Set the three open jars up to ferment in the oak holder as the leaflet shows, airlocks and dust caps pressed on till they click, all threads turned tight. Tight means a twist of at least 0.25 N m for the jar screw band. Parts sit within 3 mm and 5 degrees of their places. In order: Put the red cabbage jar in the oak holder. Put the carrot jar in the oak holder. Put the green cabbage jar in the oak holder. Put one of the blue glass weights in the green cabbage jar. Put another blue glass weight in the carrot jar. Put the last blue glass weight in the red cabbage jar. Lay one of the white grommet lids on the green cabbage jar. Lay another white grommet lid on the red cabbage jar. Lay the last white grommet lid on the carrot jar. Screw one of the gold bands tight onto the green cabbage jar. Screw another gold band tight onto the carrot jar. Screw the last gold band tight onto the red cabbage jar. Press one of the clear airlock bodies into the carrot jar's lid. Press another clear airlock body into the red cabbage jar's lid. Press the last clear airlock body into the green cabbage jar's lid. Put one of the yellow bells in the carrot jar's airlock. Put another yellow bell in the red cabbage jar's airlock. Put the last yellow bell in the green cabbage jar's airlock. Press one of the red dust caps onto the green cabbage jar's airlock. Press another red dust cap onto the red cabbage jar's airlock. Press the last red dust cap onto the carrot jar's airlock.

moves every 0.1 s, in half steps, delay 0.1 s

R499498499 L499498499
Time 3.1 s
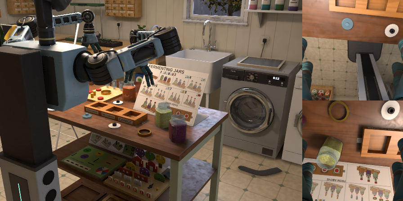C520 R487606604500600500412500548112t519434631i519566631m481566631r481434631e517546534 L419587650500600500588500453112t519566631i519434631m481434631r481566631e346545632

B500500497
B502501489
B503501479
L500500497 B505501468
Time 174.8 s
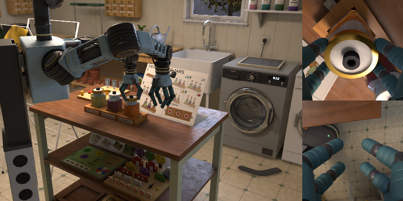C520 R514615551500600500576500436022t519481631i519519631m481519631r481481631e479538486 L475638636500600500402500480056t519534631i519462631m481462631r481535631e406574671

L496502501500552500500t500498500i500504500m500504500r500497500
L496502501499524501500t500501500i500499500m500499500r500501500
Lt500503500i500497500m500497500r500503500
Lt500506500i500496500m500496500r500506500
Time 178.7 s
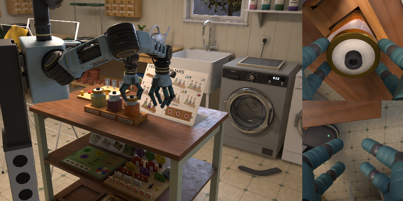C520 R514615551500600500576500436022t519481631i519519631m481519631r481481631e479539486 L475639636500600500593500537059t519539631i519463631m481463631r481538631e407577670

L499498499500504500500t500489499i500513498m500513498r500485498
L496500499500526500500i500513498m500513498
L496502499500552500500t500491499m500514498
L496502499500584500500
L496502499500606500500
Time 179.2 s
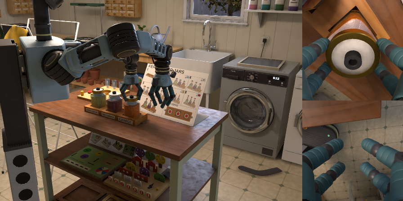C520 R514615551500600500576500436022t519481631i519519631m481519631r481481631e479539486 L475639636500600500597500525057t519537631i519464631m481464631r481537631e407577670

L497502500500620500500
L499502499500624500500
L497500497500626500500
L497500497500626500500
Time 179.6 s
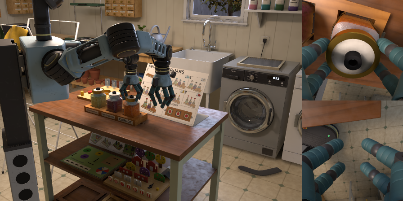C520 R514615551500600500576500436022t519481631i519519631m481519631r481481631e479539486 L475639636500600500591500458057t519537631i519464631m481464631r481537631e407576670

L497500497500626500500
L497500497500626500500e504488499
L497500497500624500500
L497500497500624500500
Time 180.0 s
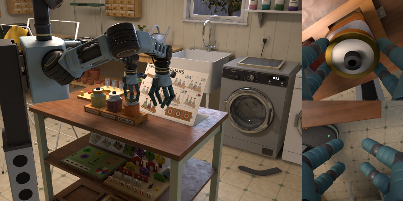C520 R514615551500600500576500436022t519481631i519519631m481519631r481481631e479539486 L475639636500600500536500407058t519537631i519463631m481464631r481536631e407575670

L497500497500624500500
L497500497500626500500
L497500497499626501500
L497500497499626501500
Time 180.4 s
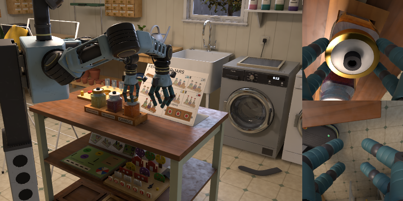C520 R514615551500600500576500436022t519481631i519519631m481519631r481481631e479539486 L475639636500600501461501408057t519537631i519463631m481463631r481536631e407574670

L497500497499626501500
L497500497499622499500
L497500497499604499500
L497500497500580500500
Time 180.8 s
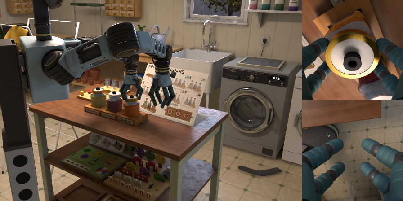C520 R514615551500600500576500436022t519481631i519519631m481519631r481481631e479539486 L475639636500600500408500461057t519536631i519463631m481463631r481536631e407574670

L497498497500548500500i500515498
L497498497500524500500
L497498497500510500500
hold
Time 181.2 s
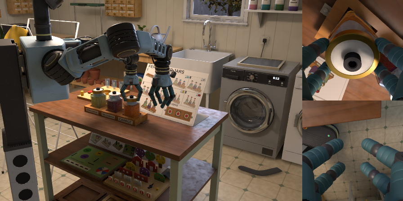C520 R514615551500600500576500436022t519481631i519519631m481519631r481481631e479539486 L475639636500600500400500494055t520535631i519463631m481464631r481537631e407574671

hold
L497500497t499496500i500511499m500510499r500489499
Lt500499500i500504500m500504500r500496500
Lt500501500i500499500m500499500r500501500
L497496497t500503500i500497500m500497500r500503500
L497484497t500505500i500495500m500495500r500505500
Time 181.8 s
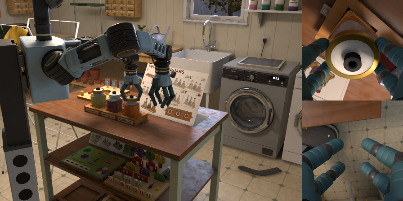C520 R514615551500600500576500436022t519481631i519519631m481519631r481481631e479539486 L475639636500600500400500495057t520536631i519462631m481462631r481538631e407574670

L497470497t499511500i500490500m500491500r500510500
L496454496500498500500t499508500i500493500m500491500r500507500
L497444489500494500500i500496500m500496500r500504500
L495450466500476500500
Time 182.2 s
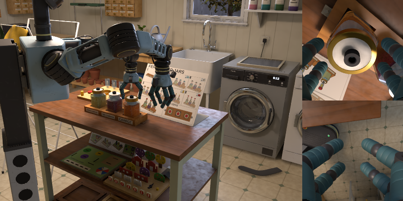C520 R514615551500600500576500436022t519481631i519519631m481519631r481481631e479539486 L475635636500600500400500496074t519545631i519455631m481454631r481546631e407572671

L495464441500458500500m500501500
L492484418500438500500
L492500407500424500500e541494468
L491512402500416500500e544502462
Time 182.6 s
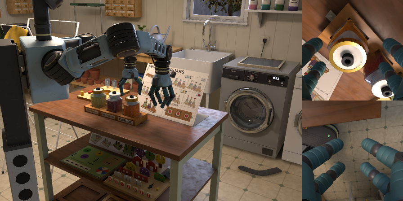C520 R514615551500600500576500436022t519481631i519519631m481519631r481481631e479539486 L474628627500600500403500474076t519546631i519454631m481453631r481546631e410569669

L491516402500414500500e543506461
L491520411497426500500
L491524419499440499500
L493524442499464499500
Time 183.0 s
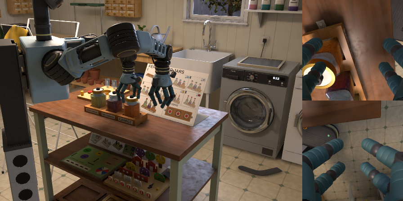C520 R514615551500600500576500436022t519481631i519519631m481519631r481481631e479539486 L473631610500600500428500431076t519546631i519454631m481453631r481546631e417570662

L495520463
L496512484
L496506496
hold
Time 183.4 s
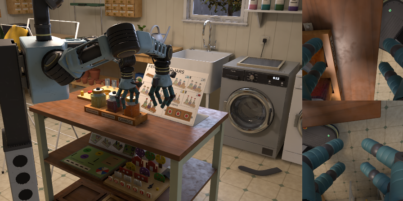C520 R514615551500600500576500436022t519481631i519519631m481519631r481481631e479539486 L473635602500600500440500420076t519546631i519454631m481453631r481546631e421572658

hold
hold
B500499501
B502495502
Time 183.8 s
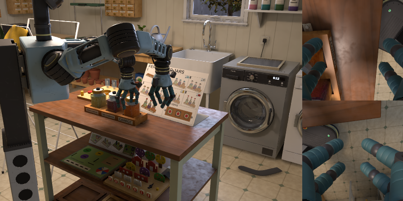C520 R514615551500600500576500436022t519481631i519519631m481519631r481481631e479539486 L473635602500600500440500420076t519546631i519454631m481453631r481546631e421572658

B504489505
B505482508
B507476511
B509470514
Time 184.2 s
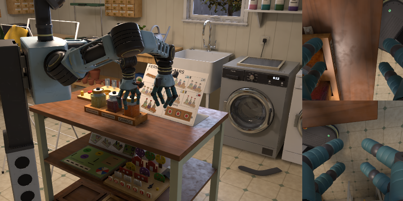C520 R517615550500600500578500437022t519481631i519519631m481519631r481481631e484539484 L475635600501600500441500419076t519546631i519454631m481453631r481546631e422572655

B511465516
B513460519
B514455521
B516451523
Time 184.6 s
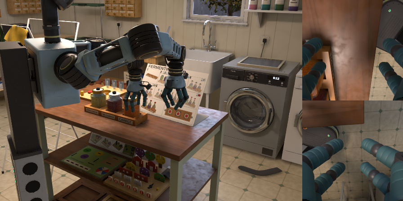C520 R529615545500600500581500441022t519481631i519519631m481519631r481481631e497539478 L485635593501600500445500416076t519546631i519454631m481453631r481546631e428572646

B517447525
B518443526
B519440528
B521438529
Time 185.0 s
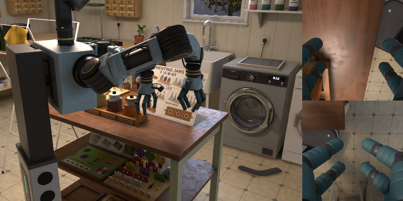C520 R547615539500600500585500447022t519481631i519519631m481519631r481481631e519539471 L499635583501600500452500412076t519546631i519454631m481453631r481546631e438572633

B521436530
B522434530
B522433531
B522433531
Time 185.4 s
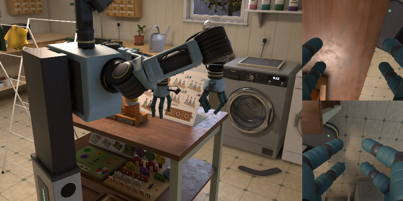C520 R568615534500600500589500455022t519481631i519519631m481519631r481481631e547539464 L517635574500600500460500408076t519546631i519454631m481453631r481546631e452572618

B522434531
B522434531
B521435530
B520438529
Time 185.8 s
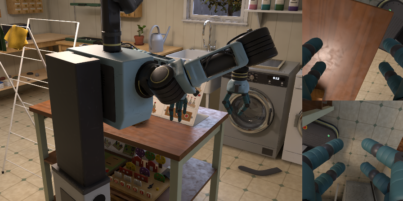C520 R591615531500600500593500463022t519481631i519519631m481519631r481481631e576539459 L536635566500600500469500405076t519546631i519454631m481453631r481546631e467572604

B519441528
B519443527
B518446525
B516450523
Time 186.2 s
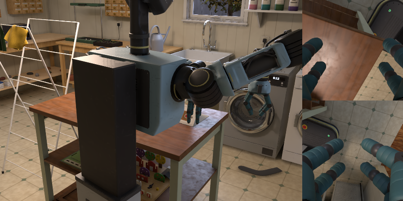C520 R611615530500600500596500471022t519481631i519519631m481519631r481481631e603539457 L553635560500600500476500403076t519546631i519454631m481453631r481546631e482572593

B514455521
B512460519
B511465516
B509470514
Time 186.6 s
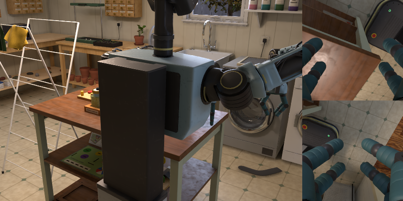C520 R626615530500600500597500477022t519481631i519519631m481519631r481481631e623539457 L567635557500600500482500402076t519546631i519454631m481453631r481546631e494572585

B508476511
B506482509
B504488506
B502494503
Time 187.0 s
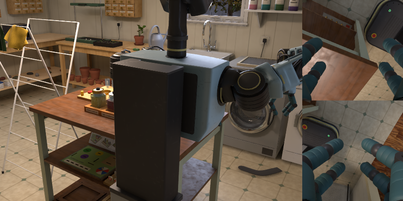C520 R634616531500600500598500480022t519481631i519519631m481519631r481481631e634539457 L574635556500600500485500401076t519546631i519454631m481453631r481546631e500572581

B503494500
B509484500
B517470500
B524459500
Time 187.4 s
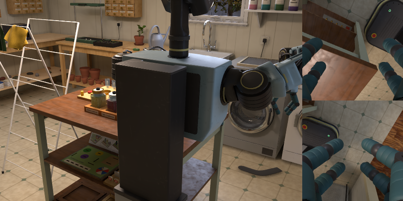C520 R637614531501600500598499480022t519481631i519519631m481519631r481481631e639539457 L577634556501600500486500401076t519546631i519454631m481453631r481546631e505572580

B527453500
B527453500
B524459500
B518470500
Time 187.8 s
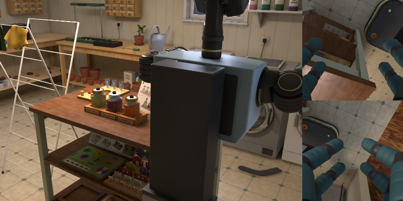C520 R663616529499600500598501480022t519481631i519519631m481519631r481481631e660539456 L603635554500600500486500401076t519546631i519454631m481453631r481546631e526572578

B510484500
B504494502
B505496506
B510493513
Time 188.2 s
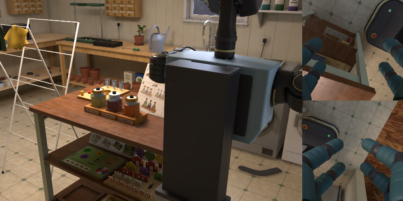C520 R668615529500600500598500481022t519481631i519519631m481519631r481481631e670538455 L608635554501600500486500401076t519546631i519454631m481453631r481546631e535572578

B517488520
B523484527
L507502501 B528480533
B533477539
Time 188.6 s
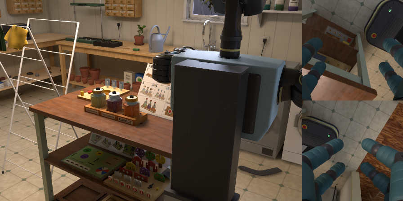C520 R673615540500600500599500487022t519481631i519519631m481519631r481481631e678539465 L612635561500600500493500400076t519546631i519454631m481453631r481546631e537573579

B538474544
B542471549
B546468554
B550466558
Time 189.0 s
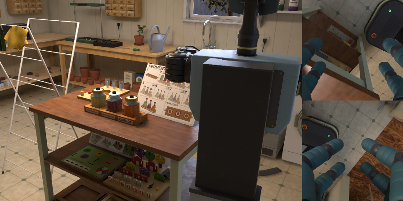C520 R680615564500600500600500501022t519481631i519519631m481519631r481481631e695539489 L617635576501600500506500400076t519546631i519454631m481453631r481546631e541572584

B553465562
B556463565
B558462567
B560461569
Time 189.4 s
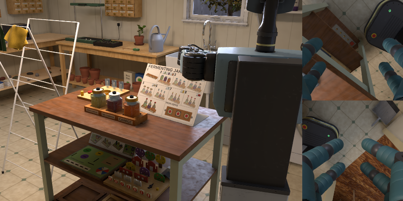C520 R686615598500600500598500519022t519481631i519519631m481519631r481481631e713539526 L621635598500600500525500403076t519546631i519454631m481453631r481546631e544572592

B561460570
B561460570
B560460570
B559461569
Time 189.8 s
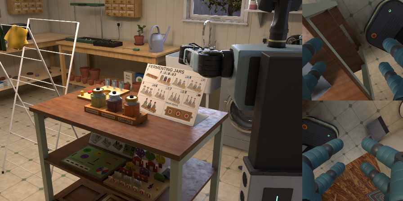C520 R684616637500600500592500539022t519481631i519519631m481519631r481481631e725539571 L620635623500600500544500410076t519546631i519454631m481453631r481546631e546572601

B558461568
B557463565
B554464562
B550466559
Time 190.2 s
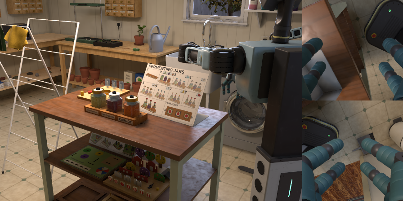C520 R674615672500600500582500557022t519481631i519519631m481519631r481481631e728539616 L614635646500600500561500421076t519546631i519454631m481453631r481546631e546572610

B547468555
B543471550
B539474545
B534477540
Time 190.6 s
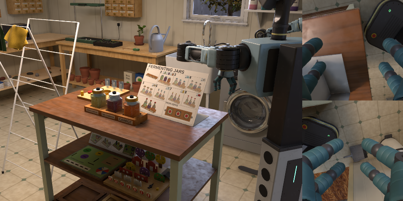C520 R661615698500600500573500569022t519481631i519519631m481519631r481481631e723538653 L607635663500600500573500431076t519546631i519454631m481453631r481546631e545572617

B528480534
B523483528
B518487521
B512491514
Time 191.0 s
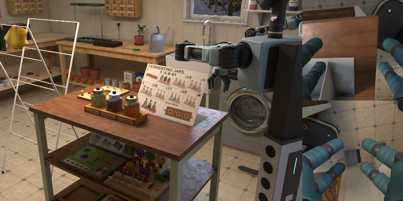C520 R652615713500600500566500576022t519481631i519519631m481519631r481481631e717539676 L601635673500600500579500439076t519546631i519454631m481453631r481546631e544572621

B506495508
B503496504
B503492507
B506483514
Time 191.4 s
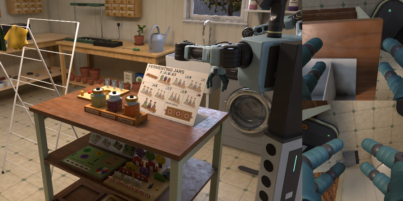C520 R649615716500600500564500577022t519481631i519519631m481519631r481481631e715539682 L599635675500600501580500440076t519546631i519454631m481453631r481546631e543572623

B511473522
B515465529
B518458536
B521451542
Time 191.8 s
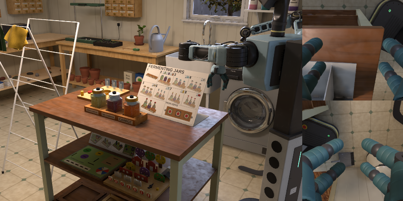C520 R648615726500600500558500581022t519481631i519519631m481519631r481481631e716539695 L601635681500600500584500446076t519546631i519454631m481453631r481546631e548572625

B523446546
B525442550
B526439552
B527438553
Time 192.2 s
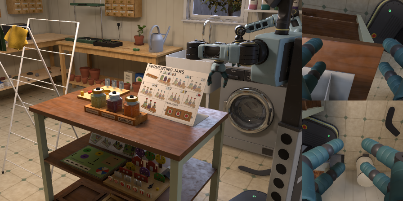C520 R644615745500600500546500589022t519481631i519519631m481519631r481481631e715539722 L603635694500600501591500459076t519546631i519454631m481453631r481546631e559572630

B527438552
B527440551
B525443549
B523447545
